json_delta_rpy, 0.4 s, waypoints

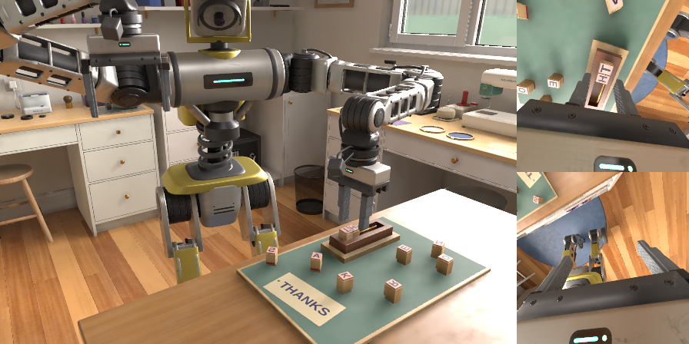R 289 -234 1162, 0 0 -100, 0 -100 0, 110. L 428 150 935, 0 0 -100, -96 -27 0, 40. Base. Camera 1034 -283 1314, -87 33 -36, 36 93 -1

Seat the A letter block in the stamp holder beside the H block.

{"right": {"position": {"x": 0.0, "y": -0.1, "z": -0.1}}, "left": {"position": {"x": 10.6, "y": -29.2, "z": 7.7}, "rotation": {"roll": -0.1, "pitch": 0.0, "yaw": 33.9}}}
